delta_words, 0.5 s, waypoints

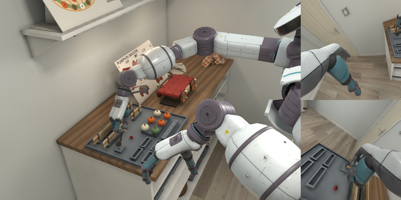R -183 796 1005, -1 100 0, -48 0 -88, 0, tips 24 45 133, 28 68 136, 9 56 79. L 28 629 574, -1 100 0, 100 1 8, 119, tips 21 14 152, 30 -130 154, 6 -130 154. Base. Camera 897, -3 53 85, 100 6 0

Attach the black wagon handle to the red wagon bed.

R right 100 up 36 away 165 tipaway 2 tipright 1 open 1t501505498i501495497m500499501 L right 0
